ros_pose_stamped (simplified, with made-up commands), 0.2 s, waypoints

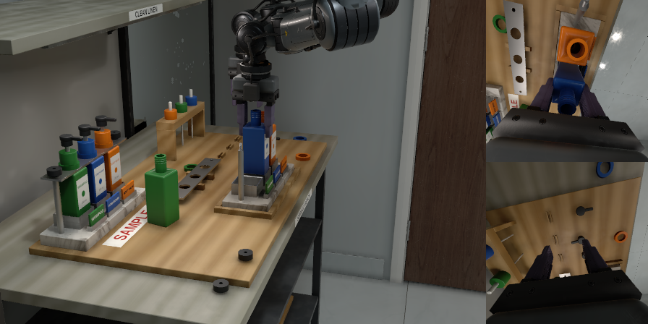R 363 -369 146, 0 0 -100, -100 -1 0, 58. L 252 -69 161, -1 0 -100, -100 0 1, 49. Base. Camera -126 1246 580, 28 -90 -34, -96 -30 0
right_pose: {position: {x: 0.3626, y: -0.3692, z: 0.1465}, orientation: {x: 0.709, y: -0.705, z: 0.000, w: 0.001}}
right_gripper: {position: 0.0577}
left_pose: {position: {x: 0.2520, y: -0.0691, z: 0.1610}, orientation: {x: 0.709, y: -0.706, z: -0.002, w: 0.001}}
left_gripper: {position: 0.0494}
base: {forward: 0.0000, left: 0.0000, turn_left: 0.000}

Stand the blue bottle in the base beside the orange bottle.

right_pose: {position: {x: 0.3626, y: -0.3693, z: 0.1465}, orientation: {x: 0.709, y: -0.705, z: 0.000, w: 0.000}}
left_pose: {position: {x: 0.2520, y: -0.0691, z: 0.1560}, orientation: {x: 0.709, y: -0.706, z: -0.002, w: 0.001}}
left_gripper: {position: 0.0435}
base: {forward: 0.0002, left: 0.0001, turn_left: 0.000}
